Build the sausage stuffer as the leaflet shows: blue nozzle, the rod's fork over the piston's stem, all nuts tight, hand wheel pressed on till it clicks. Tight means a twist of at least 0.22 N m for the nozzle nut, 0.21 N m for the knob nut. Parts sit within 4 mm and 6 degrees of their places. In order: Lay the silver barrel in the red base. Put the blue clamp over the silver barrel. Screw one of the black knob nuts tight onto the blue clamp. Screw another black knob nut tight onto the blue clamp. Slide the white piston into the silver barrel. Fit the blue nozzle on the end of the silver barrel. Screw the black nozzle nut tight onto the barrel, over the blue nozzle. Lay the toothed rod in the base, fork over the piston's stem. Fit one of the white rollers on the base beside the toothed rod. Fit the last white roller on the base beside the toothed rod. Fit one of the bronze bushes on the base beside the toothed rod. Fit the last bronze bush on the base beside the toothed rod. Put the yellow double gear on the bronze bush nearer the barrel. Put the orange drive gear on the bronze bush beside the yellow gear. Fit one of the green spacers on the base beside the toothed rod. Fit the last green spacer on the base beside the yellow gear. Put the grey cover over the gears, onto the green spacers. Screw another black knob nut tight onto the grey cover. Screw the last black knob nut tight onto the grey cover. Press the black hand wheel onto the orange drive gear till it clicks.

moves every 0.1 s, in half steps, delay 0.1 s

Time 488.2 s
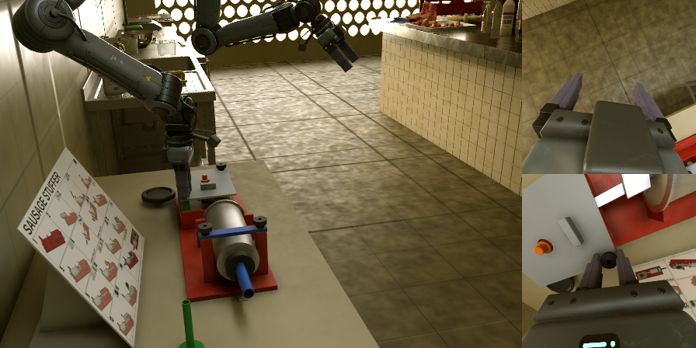C521 R445638561500600500467500406028e390527522 L568580671562577485465510407094e453561712

R499500501500602500500
R499500501500562500500
R499500501500520500500
hold
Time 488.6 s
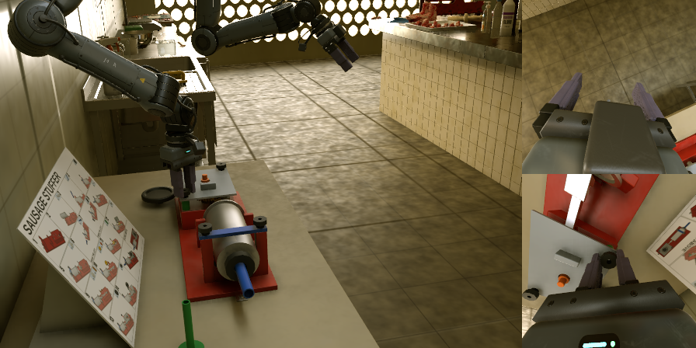C521 R445638561500600500434500425028e386529526 L568580671562577485465510407094e453561712

hold
R499500501500500500510
hold
hold
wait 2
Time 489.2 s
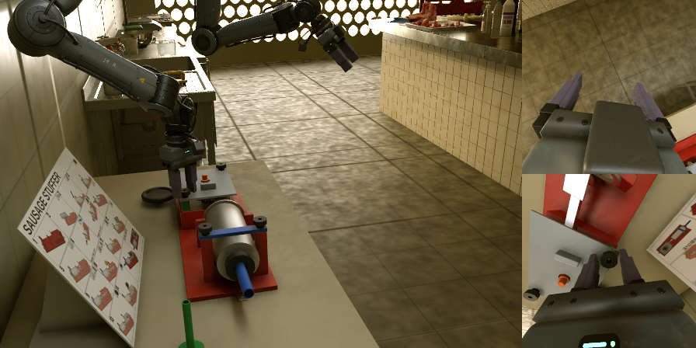C521 R445638562500600500434500425038e385529526 L568580671562577485465510407094e453561712

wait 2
R500498500
R501498501500474500500
R501498501500430500500
R501500499500402500500e527486474
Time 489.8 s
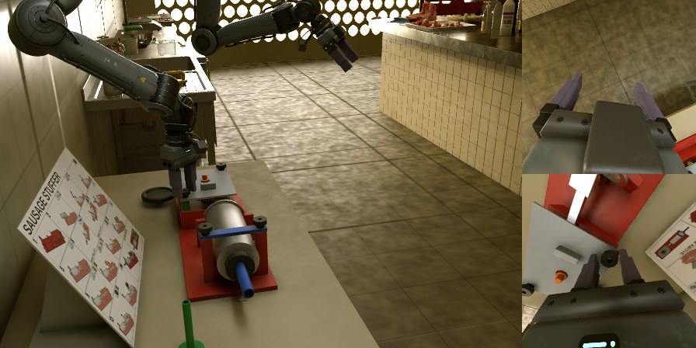C521 R445637562500600500455500411038e388528523 L568580671562577485465510407094e453561713

R499500499500392500500
R499500501500390500477
R500500500500390500500
R500500500500416500500
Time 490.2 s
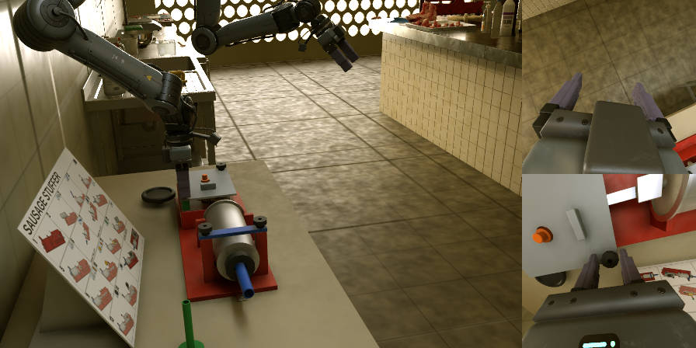C521 R445637562500600500536500407038e395525518 L568580671562577485465510407094e453561713

R500500500500462500500
hold
hold
hold
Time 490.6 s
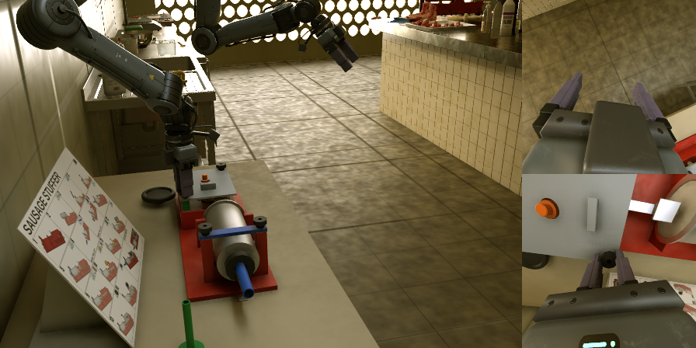C521 R445637561500600500551499414027e396525517 L568580671562577485465510407094e453561713

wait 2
R499500501501546501500e485506510
R499500501501594501500
R499500501501608499500
R499500501501608499500
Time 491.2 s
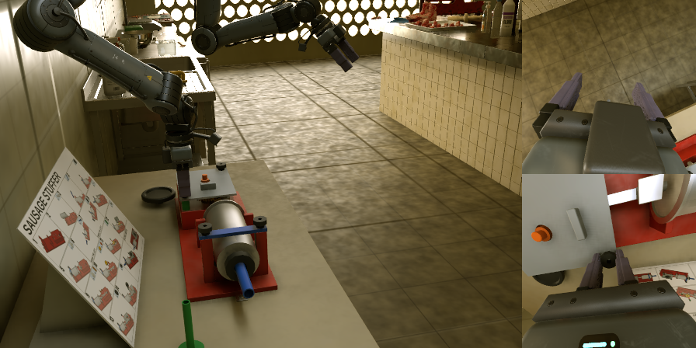C521 R445637561500600500488500401027e392526520 L568580671562577485465510407094e453561712

R499500501500610500500e466516531
R499500501500602500500
R499500501500562500500
R500500503500522500500
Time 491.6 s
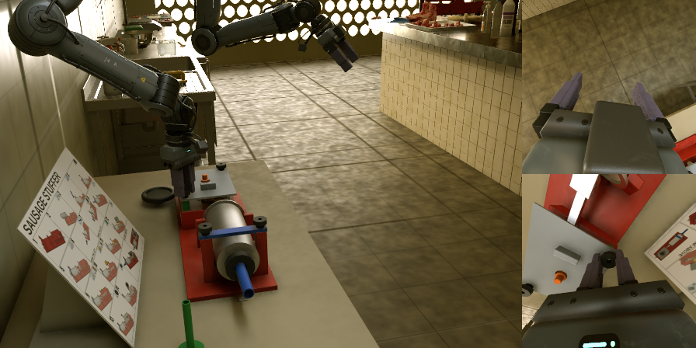C521 R445637561500600500435500424027e386529526 L568580671562577485465510407094e453561712

hold
hold
R499500501501498499512
hold
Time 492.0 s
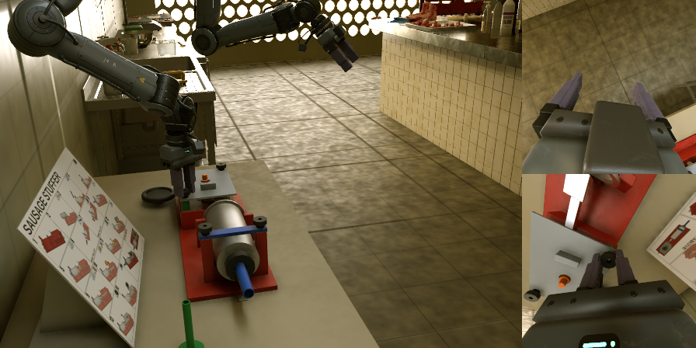C521 R445637561500600500434500425027e385529526 L568580671562577485465510407094e453561712

hold
R500500503501500501500
hold
hold
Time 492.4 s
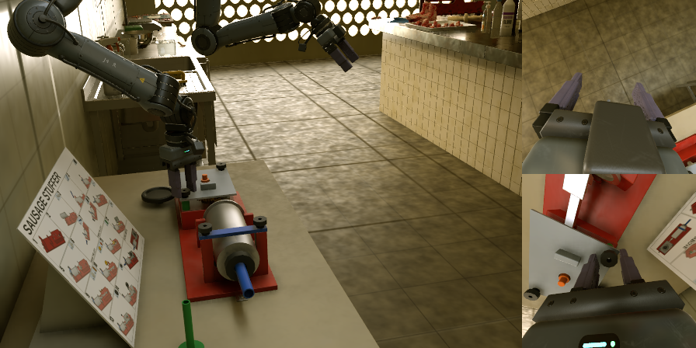C521 R445637562500600500434500425039e386530526 L568580671562577485465510407094e453561712

hold
hold
R500500500500492500500
R499500501501454499500
R500498500501412499500
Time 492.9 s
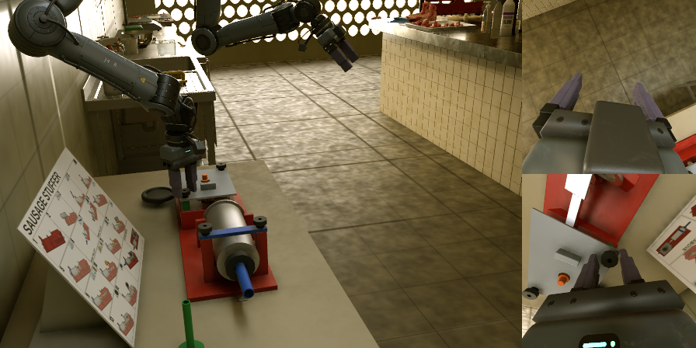C521 R445638562500600501446501416039e387529524 L568580671562577485465510407094e453561712

R501498499500394500500
R500500500500392500477e525488477
R499500501500390500500
R499500501500398500500
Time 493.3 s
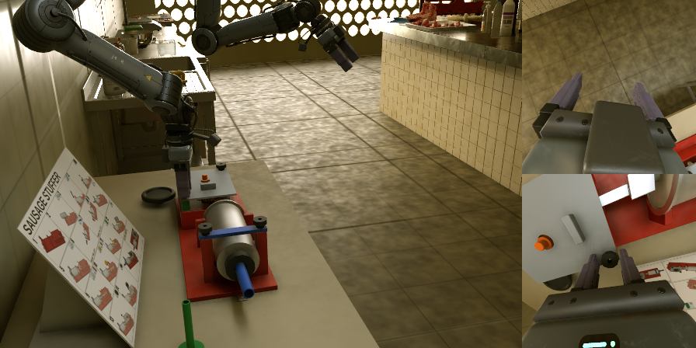C521 R445637561500600500534500406028e393526519 L568580671562577485465510407094e453561713

R501500499501438499500
R500500503501480499500
hold
hold
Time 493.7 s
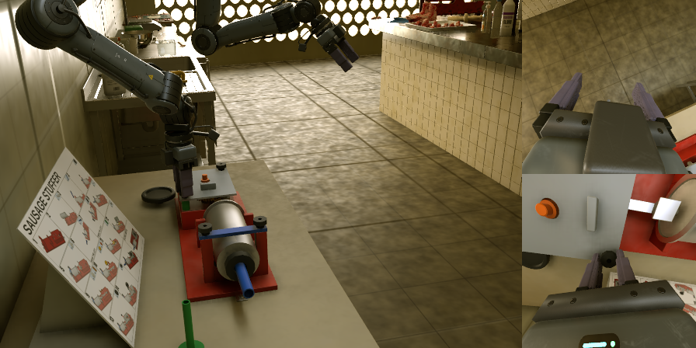C521 R445637561500600500551500414028e395525517 L568580670562577485465510407094e453561713

R500500503500546500500
R500500503500594500500
R500500503500610500500e471514525
R500500503500606500500
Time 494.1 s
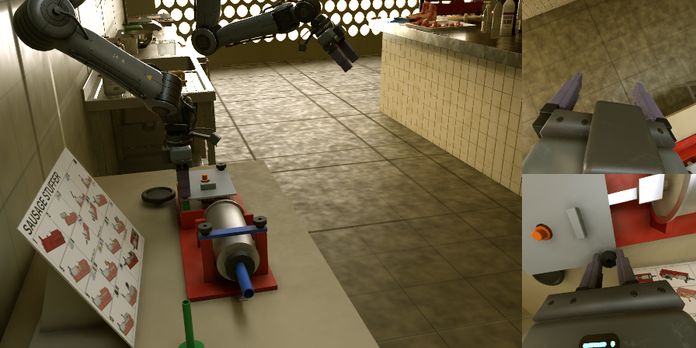C521 R445637561500600500488500401028e392526520 L568580671562577485465510407094e453561712

R500500503500580500500
R500500503500554500500
R500500503501542501500
R500500503501538501500
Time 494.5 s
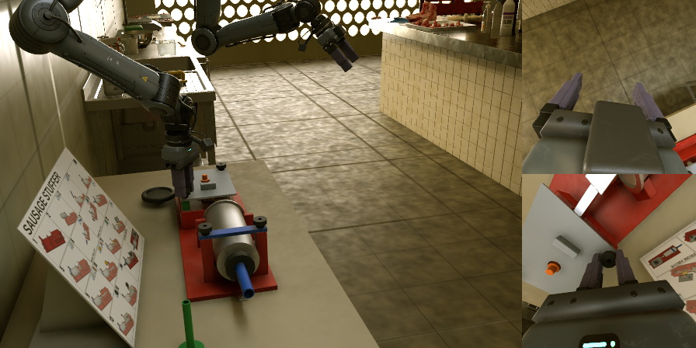C521 R445637561500600500453500412027e388528523 L568580671562577485465510407094e453561712

R500500503501538499500
R500500503501536499500
R500500503501522501500
hold
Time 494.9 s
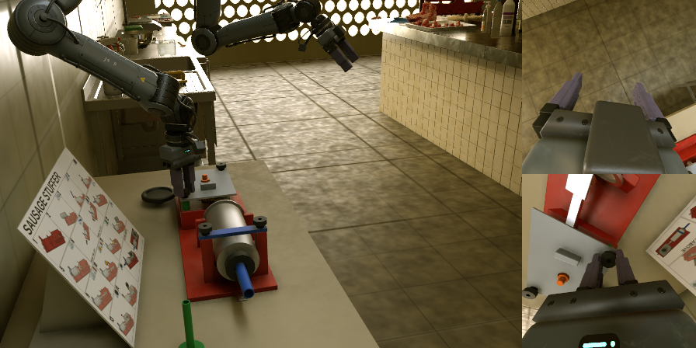C521 R445637561500600500435500424027e386529525 L568580671562577485465510407094e453561712

R500500500500498500500
hold
hold
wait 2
R500500500499500499512
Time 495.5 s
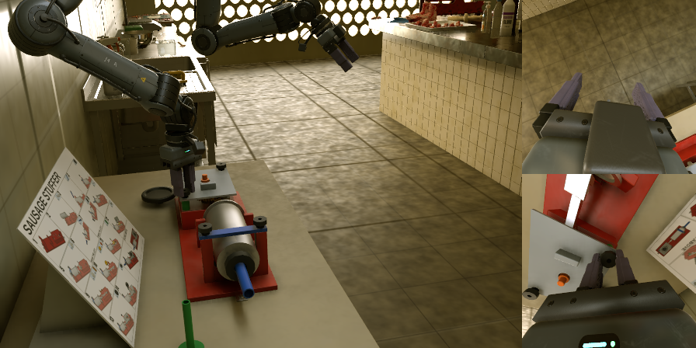C521 R445637561500600500435500424027e386529525 L568580671562577485465510407094e453561712

hold
hold
hold
R500500500
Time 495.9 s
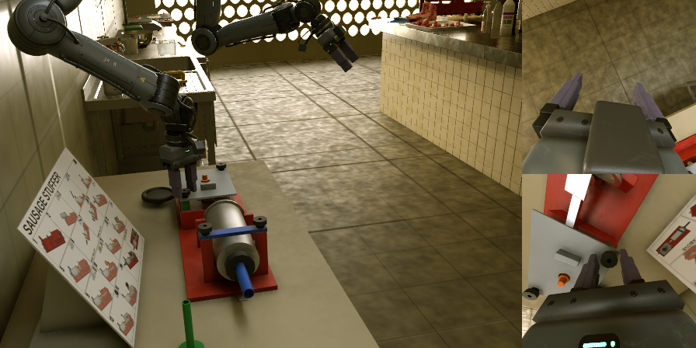C521 R445637561500600500435500424039e386529525 L568580671562577485465510407094e453561712

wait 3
R500500500500484500500
R501500501500450500500
R501500499500422500500
R501500499500410500500
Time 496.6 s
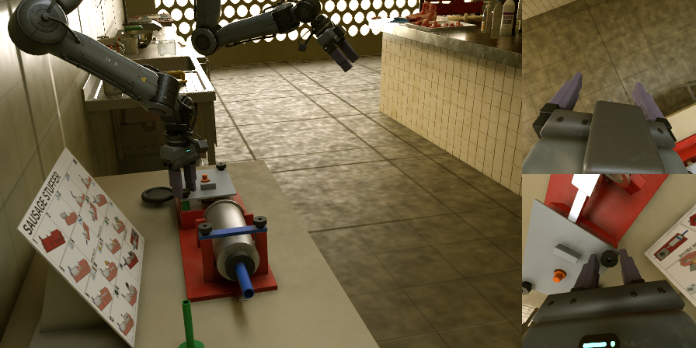C521 R445637561500600500464500407039e389527522 L568580671562577485465510407094e453561713

R500500500500408500477
R499500501500410500500
R500500500500424500500
R500500500500460500500
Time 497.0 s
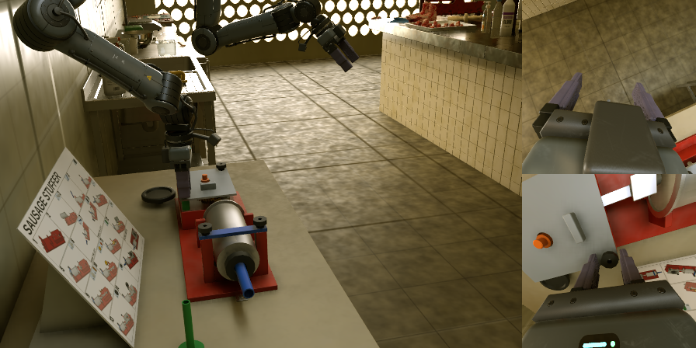C521 R445637562501600500529500404032e395525517 L568580671562577485465510407094e453561713

R500500500500504500500
R500500500500550500500e482506513
R499500501500580500500
R499500501500590500500
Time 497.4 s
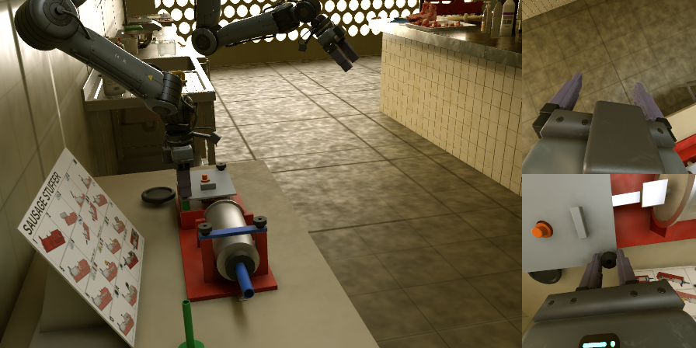C521 R445637561500600500500500400027e392526520 L568580671562577485465510407094e453561712

R499500501501592499500
R499500501501594499500
R499500501500580500500
R501500501500546500500
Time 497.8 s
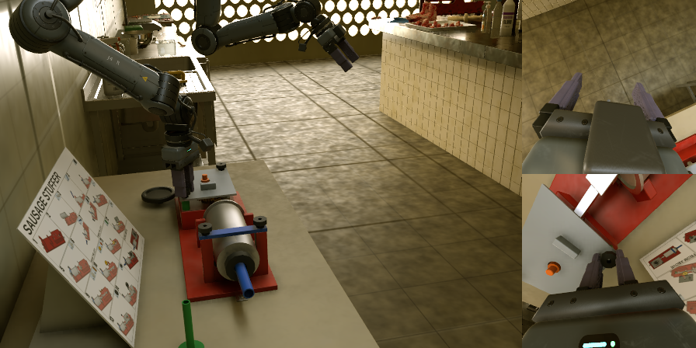C521 R445637561501600500446500416028e387528524 L568580671562577485465510407094e453561712

hold
hold
R501500501500530500500e486508515
R501500501501554499500
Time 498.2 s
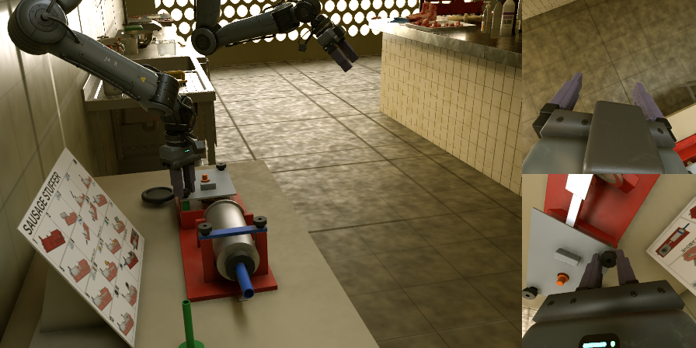C521 R445637561501600499434500425028e386529525 L568580671562577485465510407094e453561712

R499500501501562499500
R501500501500558500500
R500500500500536500500
hold
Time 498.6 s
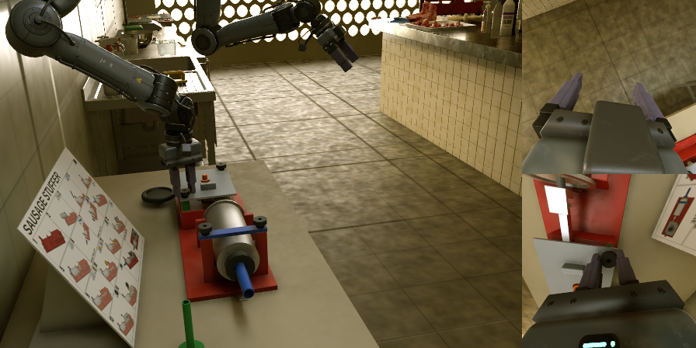C521 R445637561500600499409500458028e382530529 L568580671562577485465510407094e453561712

hold
R500500500500500500510
hold
hold
hold
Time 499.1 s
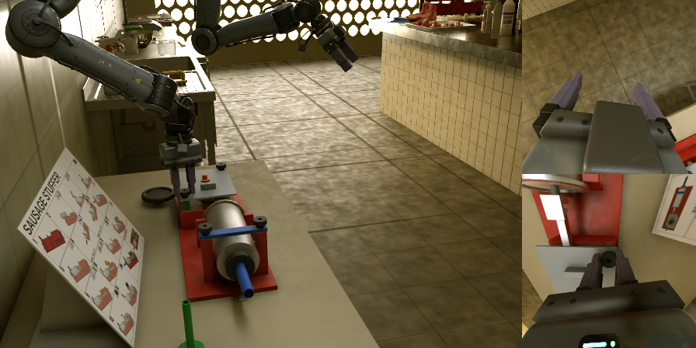C521 R445637561501600500408500461027e382530530 L568580671562577485465510407094e453561712

hold
hold
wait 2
R500484500
R500466506500500500504
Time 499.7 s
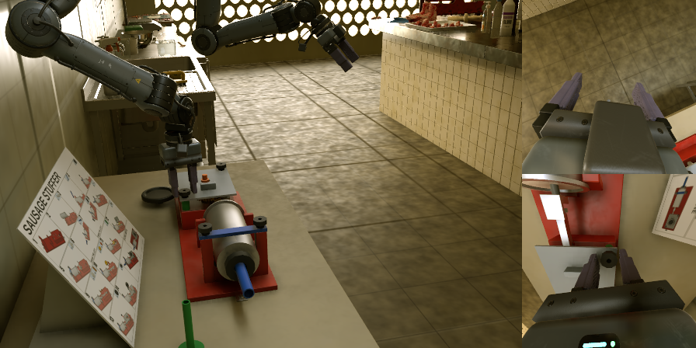C521 R445636562501600500408501460037e382530529 L568580671562577485465510407094e453561712

R498462531503500500500
R496468562506500500511e486508517
R493484589508500500500e485522533
R490498604508500500518e490528540
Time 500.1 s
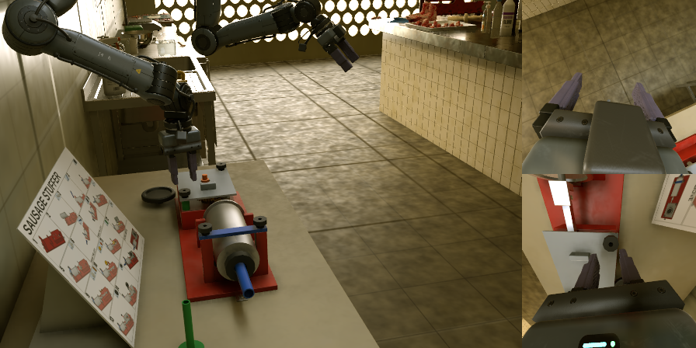C521 R445629571501600502408502460044e379531532 L568580671562577485465510407094e453561712

R486508608508498500500e494528538
R481512608508496500507
R473516604507494501500
R466518600504492501510
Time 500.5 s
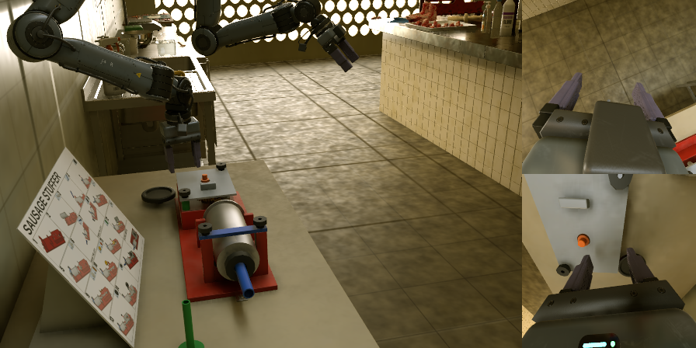C521 R441631595501600509409504459062e379537540 L568580671562577485465510407094e453561713

R456518596501488501500
R443516589500486500511
R427522572497482500500
R417532548493476499509
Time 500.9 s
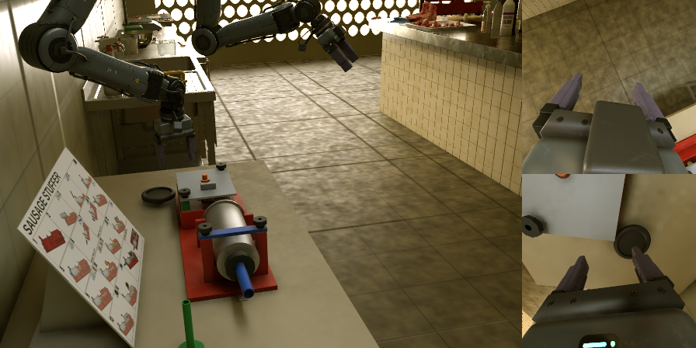C521 R427636617498600509415503448083e388543541 L568580671562577485465510407094e453561713

R416548520489474498500
R425558495487476496500e522520518
R450552489490486496500
R477538495496494499500
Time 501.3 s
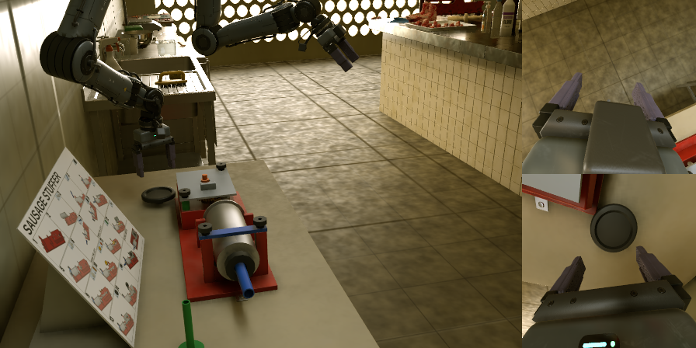C521 R413646618500600501424501435092e393548544 L568580671562577485465510407094e453561712

R496522499
hold
hold
hold
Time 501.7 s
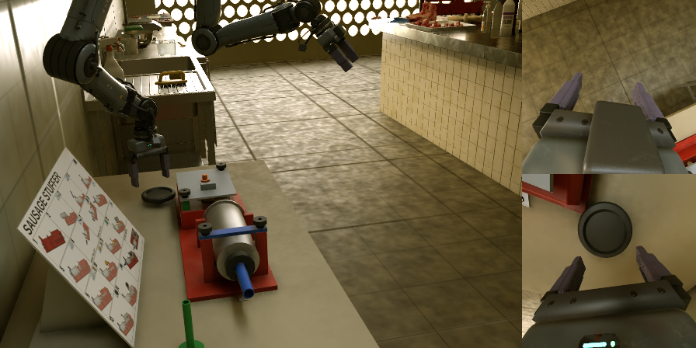C521 R411650617500600500425500434092e393548545 L568580671562577485465510407094e453561712

R499518501500496500500
R497538503500494500500
R499544504500494500500
R500538503
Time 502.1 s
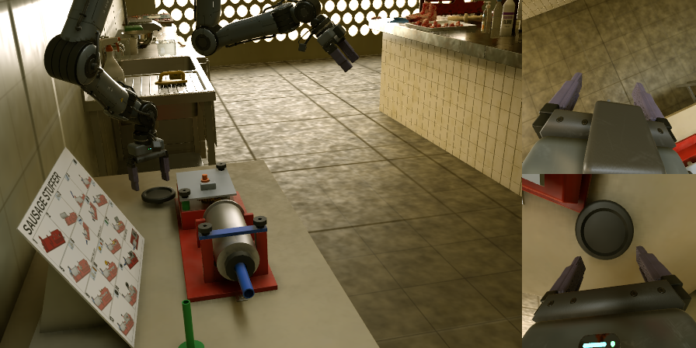C521 R411656618500600500427500432092e394550548 L568580671562577485465510407094e453561712

R504526496
R507514493
R507508490
R508504491
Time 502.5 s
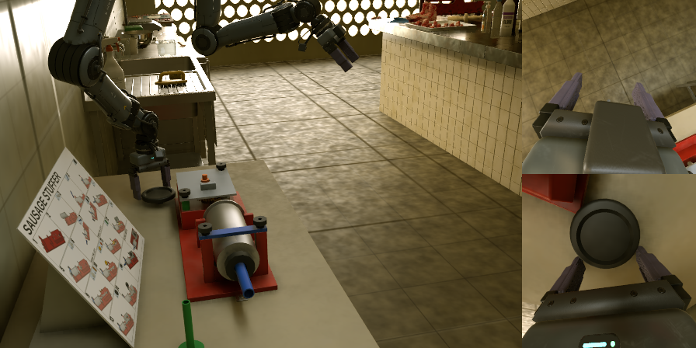C521 R412661617500600500427500431093e394551549 L568580671562577485465510407094e453561712

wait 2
R500500500
R500500500500500500490
R500500500500500500490
R500500500500500500490
hold
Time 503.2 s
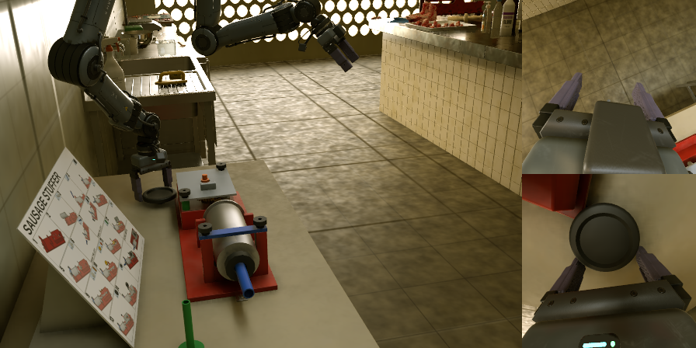C521 R413661616500600500427500431093e395551549 L568580671562577485465510407094e453561712

hold
R500500500500500500490
R500500500500500500490
R500500500500500500490
hold
hold
R500500500500500500510
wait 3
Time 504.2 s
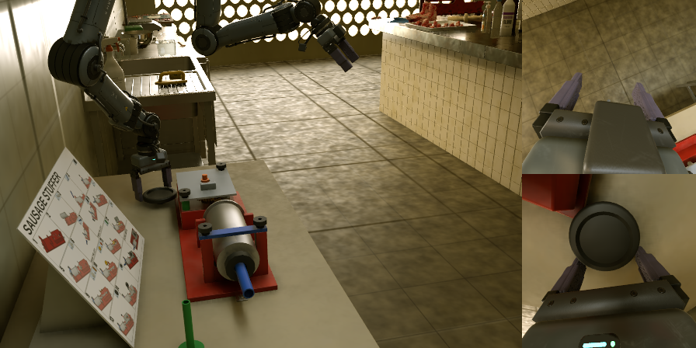C521 R413661616500600500427500431092e394551549 L568580671562577485465510407094e453561712

hold
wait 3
R501500499
R504500496
R505500494
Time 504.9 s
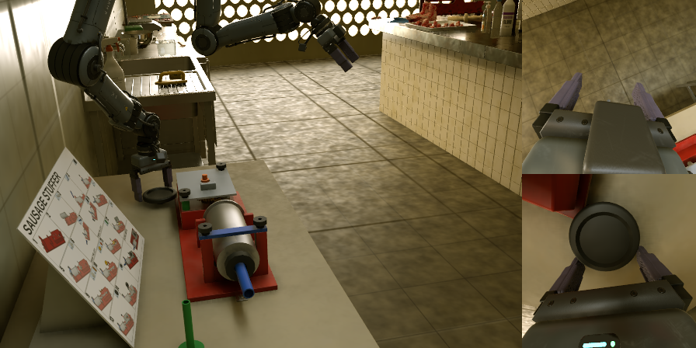C521 R413661616500600500427500431094e395550548 L568580671562577485465510407094e453561712

R504500496
hold
R501500499
hold
R500500500500500500490
R500500500500500500484
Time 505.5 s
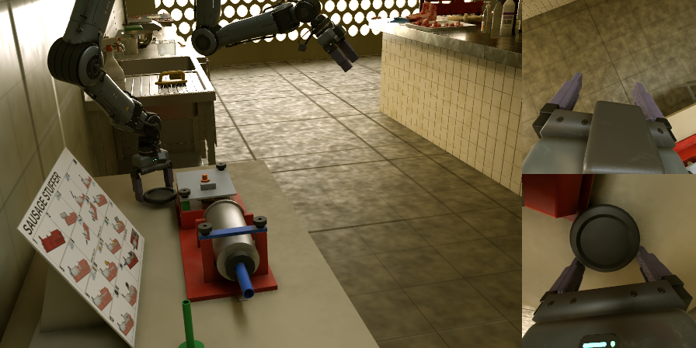C521 R414661615500600500427500431094e395550548 L568580671562577485465510407094e453561712

hold
hold
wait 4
R500500500500500500510
hold
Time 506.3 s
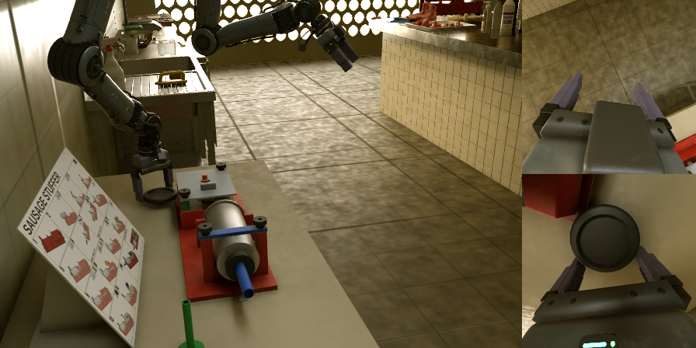C521 R414661615500600500427500431093e395550548 L568580671562577485465510407094e453561712

hold
hold
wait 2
R499504501
R497508503
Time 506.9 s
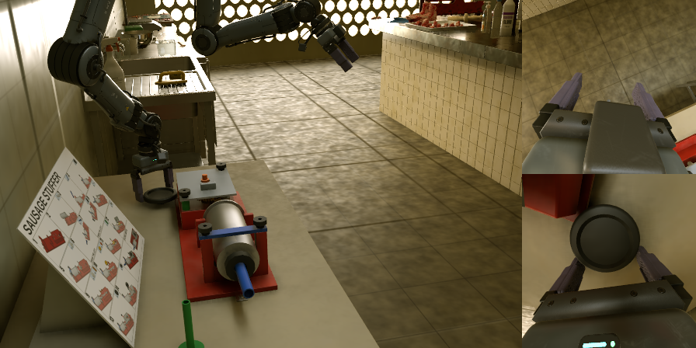C521 R414662615500600500427500431094e395550548 L568580671562577485465510407094e453561712

R493508507
R490504513500502500500
R496498513500514500500
R503494508500524500500
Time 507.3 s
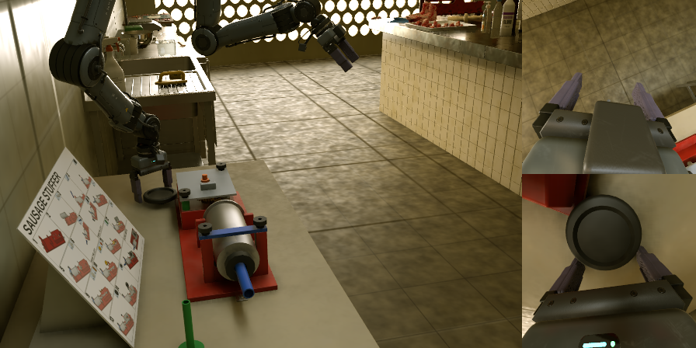C521 R413662618500600500423500437094e394551550 L568580671562577485465510407094e453561712

R507492501500522500500
R508494497500512500500
R507498493
R507500493500502500500
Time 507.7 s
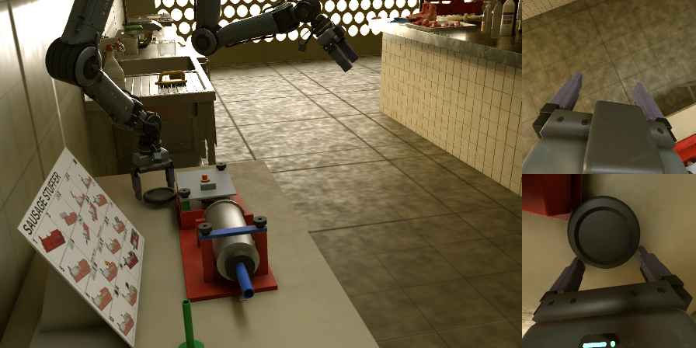C521 R414661617500600500418500443094e392551551 L568580671562577485465510407094e453561712

R507500490
R507500490
hold
hold
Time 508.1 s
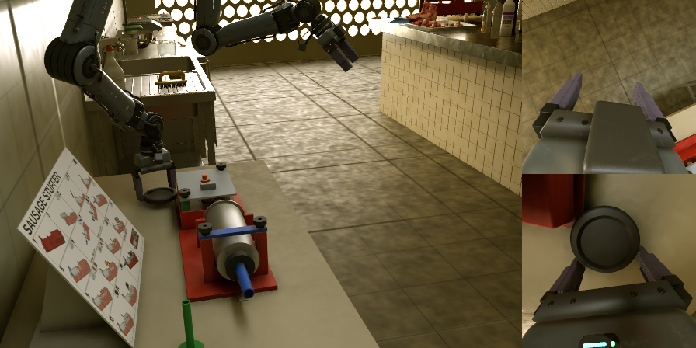C521 R415661615500600500417500444094e392550549 L568580671562577485465510407094e453561712

hold
R500500500500500500484
hold
hold
hold
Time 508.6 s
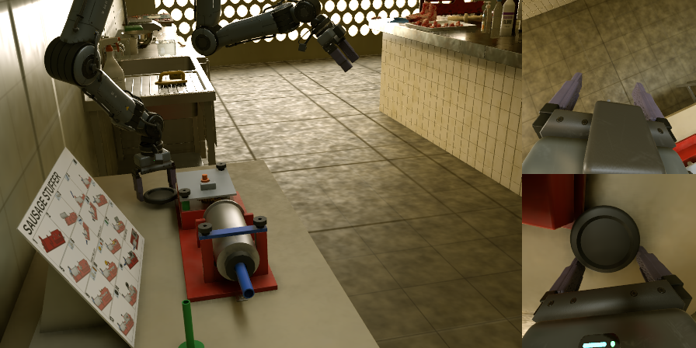C521 R415661615500600500417500444093e392550549 L568580671562577485465510407094e453561712

hold
hold
Re514502494
R501500501e539506482
Re557508474
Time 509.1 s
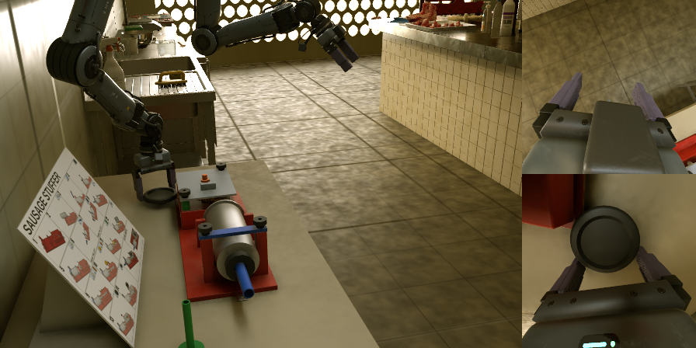C521 R415661616500600500417500444092e396551548 L568580671562577485465510407094e453561713

Re563508477
Re563506480
R499500501e565506484
Re566506488
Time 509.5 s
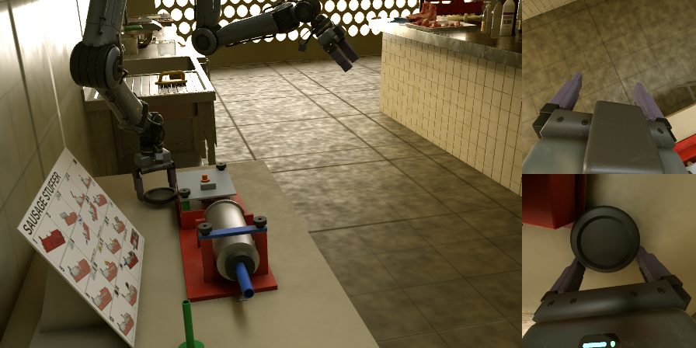C521 R415661616500600500417500444092e411552544 L568580671562577485465510407094e453561713

Re568504492
Re568502498
Re567502502
Re567502508
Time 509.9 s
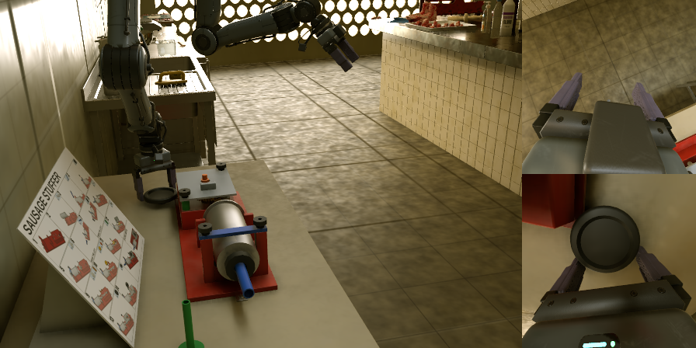C521 R415661616500600500417500444092e426553543 L568580671562577485465510407094e453561713

Re568500512
Re567498516
Re564498522
R500492500e559496519
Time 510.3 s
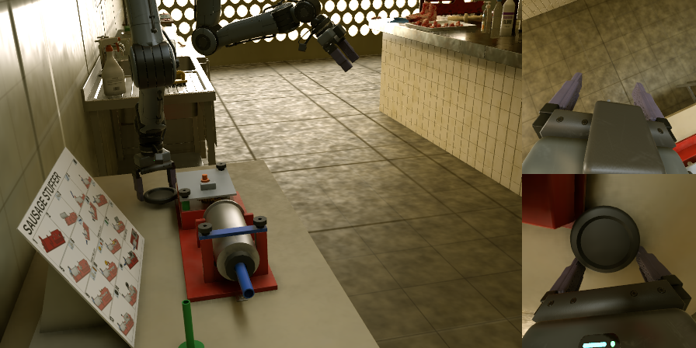C521 R415661615500600500417500444092e440553547 L568580671563577485465510407094e453561713

R500476500e540492504
R503454497499506499500
R511428491497520497500
R521412487497532497500
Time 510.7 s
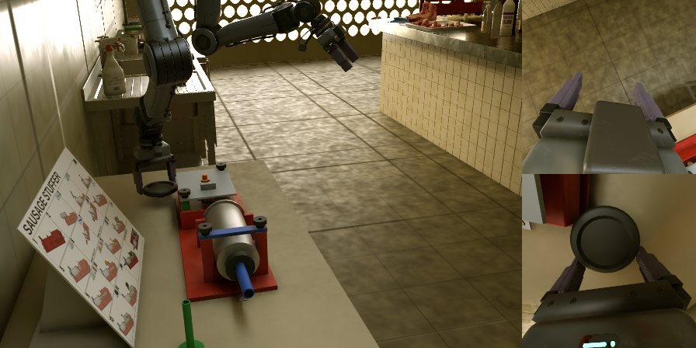C521 R416651615501600499414500449092e445550543 L568580671562577485465510407094e453561712

R529408481496542496500
R533410479496548493500
R532416478494550492500
R530424479496550493500
